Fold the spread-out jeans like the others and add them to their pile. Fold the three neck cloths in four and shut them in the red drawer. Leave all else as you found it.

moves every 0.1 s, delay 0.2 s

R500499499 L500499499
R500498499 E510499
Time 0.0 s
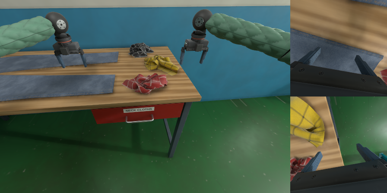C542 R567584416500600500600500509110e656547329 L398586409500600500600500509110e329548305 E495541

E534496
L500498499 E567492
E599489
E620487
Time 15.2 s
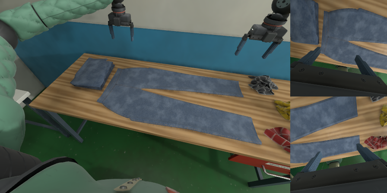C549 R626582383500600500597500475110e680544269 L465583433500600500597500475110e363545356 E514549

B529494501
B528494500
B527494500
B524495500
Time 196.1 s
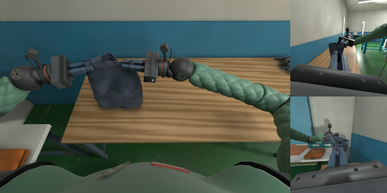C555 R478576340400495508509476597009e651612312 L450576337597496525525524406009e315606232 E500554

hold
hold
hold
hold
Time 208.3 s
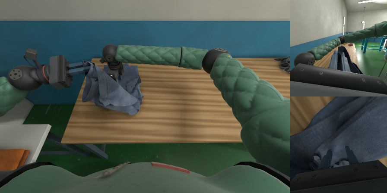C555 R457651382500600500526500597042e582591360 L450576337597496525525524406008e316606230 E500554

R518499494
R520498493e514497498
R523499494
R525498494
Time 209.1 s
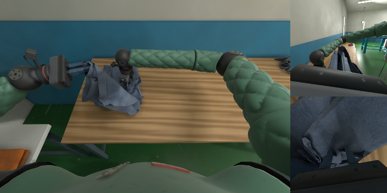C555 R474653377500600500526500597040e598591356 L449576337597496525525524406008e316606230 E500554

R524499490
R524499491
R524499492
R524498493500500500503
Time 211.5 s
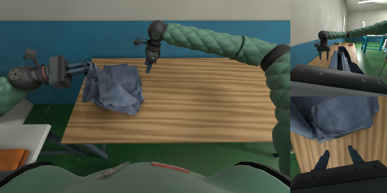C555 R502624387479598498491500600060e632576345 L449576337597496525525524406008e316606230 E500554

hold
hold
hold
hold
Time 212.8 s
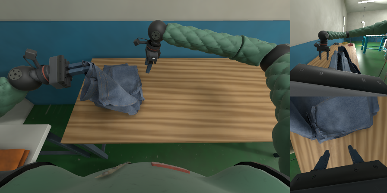C555 R502624387479598498491500600060e632576345 L449576337597496525525524406008e316606230 E500554

hold
hold
hold
hold
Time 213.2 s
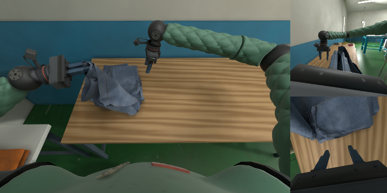C555 R502624387479598498491500600060e632576345 L449576337597496525525524406008e316606230 E500554

hold
hold
hold
hold
hold
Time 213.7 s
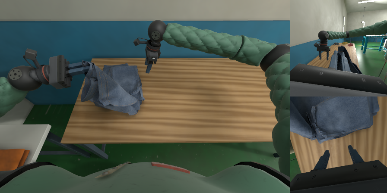C555 R502624387479598498491500600060e632576345 L449576337597496525525524406008e316606230 E500554

R503498501 L500498508497500499500
R505497503500500501500 L499499518494500499500
R507497505500500502500 L498500529490500499500e501502531
R508497506500500502500 L498501536487500499500e502502537
R509496507500500502500 L497502540486499499500e502497539
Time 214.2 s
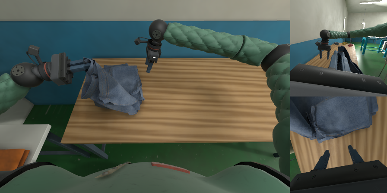C555 R503623388479598498491500600060e632576345 L448577343597497525525517405008e315605234 E500554

R509496506500500503500 L497503540485499499500e502495538
R508496505500500503500 L497505539484500499500e504498538
R508496505500500503500 L497507540484500499500e507501538
R507496505500500502500 L497509540484499499500e509504536
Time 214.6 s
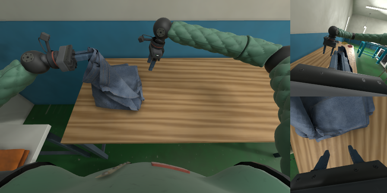C555 R506623391475597498491500600060e635576342 L447579360597501525525495403008e316604248 E500554

R507496505500500502500 L497511539484499499500e510506534
R506497504500500503500 L497513538484499499500e512507534
R506497504 L498514536485499499500e513508532
R506497504500500502500 L498517536486498499500e514509530
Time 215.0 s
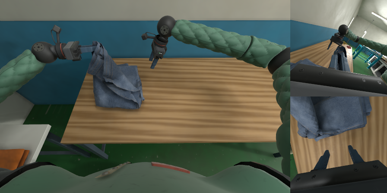C555 R509621394472596497491500600060e638576340 L445584378597505525525471408008e318604263 E500554

R505497505500500503500 L498520535487498499500e514510528
R504498505500500503500 L497523533487498500500
R504498504500500502500 L498526531487499500500
R503498503500500502500 L498522525490499500500
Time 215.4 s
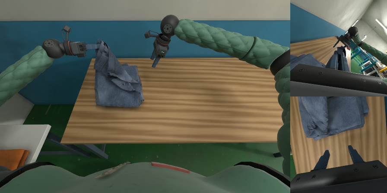C555 R511621396468595497491500600060e640577338 L444593394596509525526452416007e323606274 E500554

R503499501 L500516517493499500500
R502498500 L500508509496499500500
L501501502498499500500
hold
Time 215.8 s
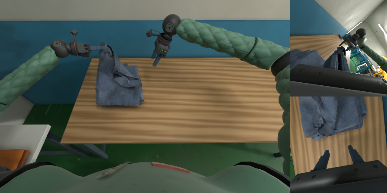C555 R512621397466594497491500600060e640578337 L443602404596512524527440424007e327609281 E500554

R501499498
hold
hold
hold
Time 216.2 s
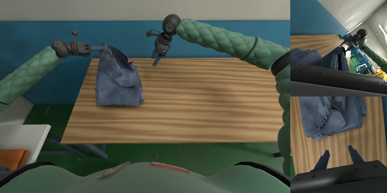C555 R511621397466594497491500600060e640578337 L443602405596513525527440425007e327609282 E500554

hold
hold
hold
hold
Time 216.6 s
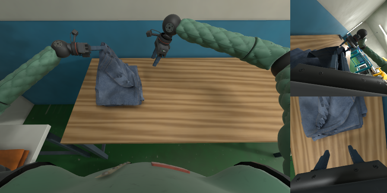C555 R511621397466594497491500600060e640578337 L443602405596513525527440425007e327609282 E500554

hold
hold
hold
hold
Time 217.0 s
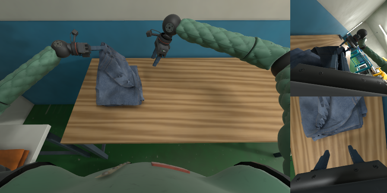C555 R511621397466594497491500600060e640578337 L443602405596513525527440425007e327609282 E500554

hold
hold
hold
hold
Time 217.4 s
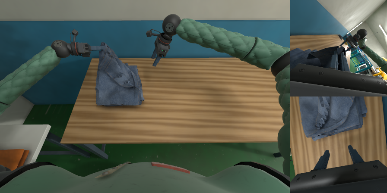C555 R511621397466594497491500600060e640578337 L443602405596513525527440425007e327609282 E500554

hold
hold
hold
hold
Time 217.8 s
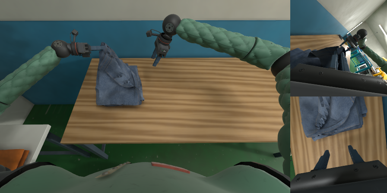C555 R511621397466594497491500600060e640578337 L443602405596513525527440425007e327609282 E500554

hold
hold
hold
hold
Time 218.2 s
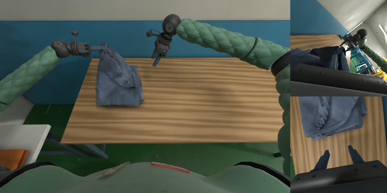C555 R511621397466594497491500600060e640578337 L443602405596513525527440425007e327609282 E500554

hold
hold
hold
hold
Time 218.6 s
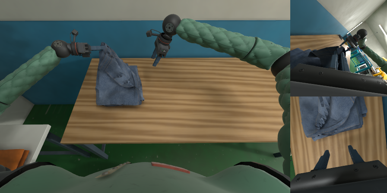C555 R511621397466594497491500600060e640578337 L443602405596513525527440425007e327609282 E500554

hold
hold
hold
hold
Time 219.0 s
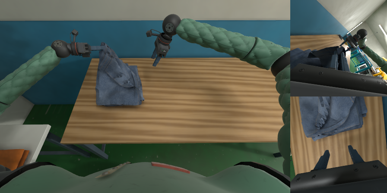C555 R511621397466594497491500600060e640578337 L443602405596513525527440425007e327609282 E500554

hold
hold
hold
hold
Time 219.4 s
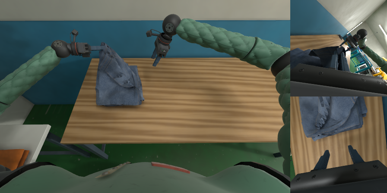C555 R511621397466594497491500600060e640578337 L443602405596513525527440425007e327609282 E500554

hold
hold
hold
hold
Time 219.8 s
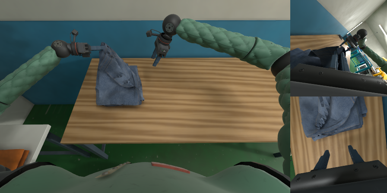C555 R511621397466594497491500600060e640578337 L443602405596513525527440425007e327609282 E500554

hold
hold
R500498502498503501500
R498498505495507502503
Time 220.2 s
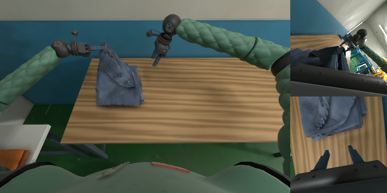C555 R511621397466594497491500600060e640578337 L443602405596513525527440425007e327609282 E500554

R496499509493510503500
R495499512491513504500
R494499512490514504500
R494500512490514504504
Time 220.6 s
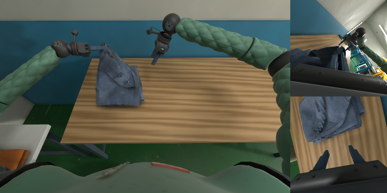C555 R510621400463592493503508600063e639579338 L443602405596513525527440425007e327609282 E500554

R494500512490514504500
R493500512490514504500e487506507
R492500512490514504500
R492500512491514504503
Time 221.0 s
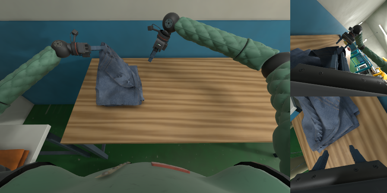C555 R507621406455588488523525594067e635582340 L443602405596513525527440425007e327609282 E500554

R491501511490514504500
R491501511490514504500
R491501511489512503500
R492502510486511502503
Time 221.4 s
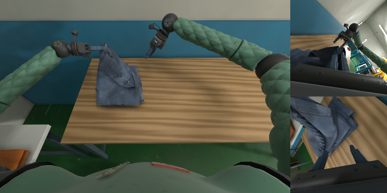C555 R503622412447584485540540582070e632585341 L443602405596513525527440425007e327609282 E500554

R491502509486509501500
R490503509485509501500
R490504510485509501500e475506512
R490505509485509501503e476505511
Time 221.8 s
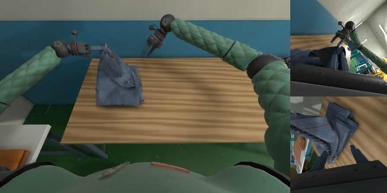C555 R498624417442578477551557565073e626588344 L443602405596513525527440425007e327609281 E500554

R490504509485509501500
R489505509486508501500
R488506509486508501500
R487507508485509501503
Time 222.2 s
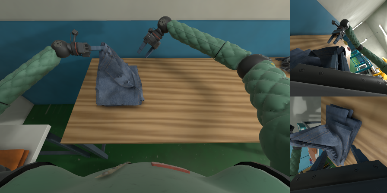C555 R494627421437571467557570542076e618590348 L443602404596513525527440425007e328609281 E500554

R486508508485509500500
R485508507485509500500
R483508506485509501500
R482508506485509501500
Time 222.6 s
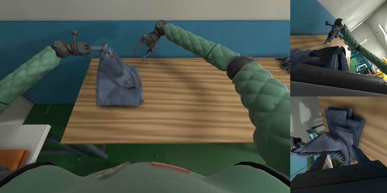C555 R487630426432562460561578517079e609594350 L443602404596513525527440425007e328609281 E500554

R480509505484507500500e464508508
R478511503484506499500e460506510
R473513502484505498500
R470514502484504497500
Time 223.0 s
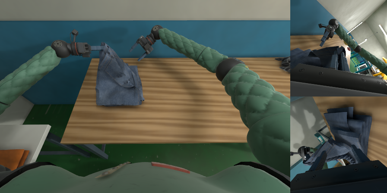C555 R479635429427551455561579491079e599598352 L443602404596513525527440425007e328609281 E500554

R473512501487503498500
R482507500491502499500
R491503499495501499500
hold
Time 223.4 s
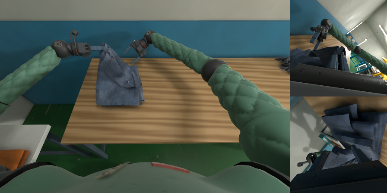C555 R467641430426543449562573471079e583602355 L443603404596513525527440425007e328609281 E500554

hold
hold
hold
hold
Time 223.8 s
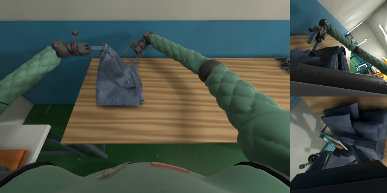C555 R465642430426542448563571469079e579602355 L444602404596513525527440425007e328609281 E500554

hold
hold
hold
R491500492
R480502485e483504501
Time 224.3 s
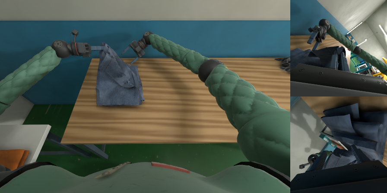C555 R465642430426542448563571469079e580602355 L444602404596513525527440425007e328609281 E500554

R470503479e481505500
R467503477e479507499
R469502478e478507499
R475501482e480506499
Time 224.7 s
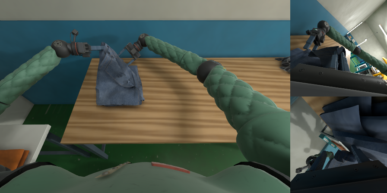C555 R455643423426542448563571469079e578603355 L443602404596513525527440425007e328609281 E500554

R484499488e482504500
R491497491500500501500e486503500 L501498499
R499491496502500504500e492503499 L501499499499500500500
R505485501504500508500e497504498 L500499500498500500500
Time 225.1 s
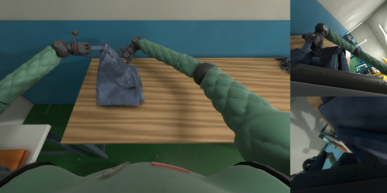C555 R446644417426542448563571469079e574606354 L444602404596513525527440425007e328609281 E500554

R511478505506499511500e501503498 L500500501498500500500
R514474505506499511496 L499502502498500499500
R515476506508501510500 L499504504496500499500
R515479506510504510493 L498506506493500499500
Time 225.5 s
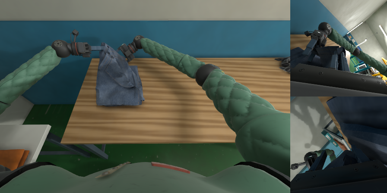C555 R448638418422537450554580475079e577607353 L443603405596513524527438426007e328609282 E500554

R516482506510505510500 L498510509492500500500e507502512
R517485506510504510500 L497512510493500500500e508503513
R515488505509503508500 L497511510495499499500e509506512
R512492503506503506500 L498509507496499499500
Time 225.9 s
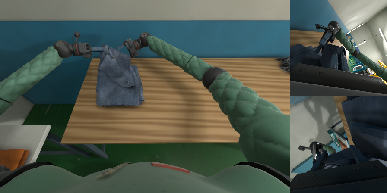C555 R454629421414531459540590484072e586610350 L442607409596515523526431433007e329609284 E500554

R506494501503502503500 L499503503497500500500
R502497499501501501497
L501498499
hold
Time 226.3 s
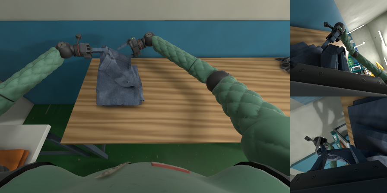C555 R458627423411528464533594491072e592613347 L441611411596515522526427437007e330610286 E500554

R502499499
hold
hold
hold
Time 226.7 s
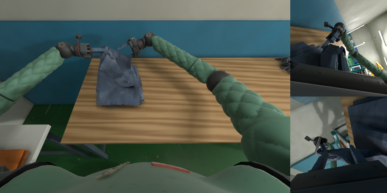C555 R458627423411528464533594490069e592613347 L441611412596515522526427437007e330610286 E500554

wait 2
R502500495500500500497
R503503492
R504504491501499501493
R504502491501499501490
R504501491504499502490
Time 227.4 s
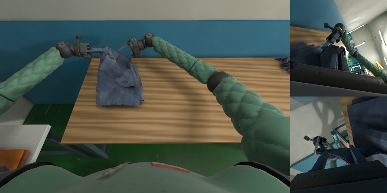C555 R458628422411528464533594490069e593614346 L441611412596515522526427437007e331610286 E500554

R505501491507498503490
R507501491507498503500e500503498
R507500492507498503497
R505499495
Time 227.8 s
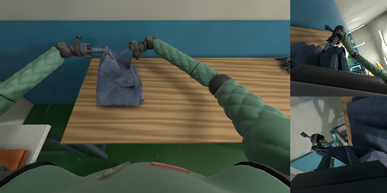C555 R460630418411527464531595497047e596617344 L441611412596515522526427437007e330610286 E500554

R502499497502499500500
hold
hold
R502493497506499502514
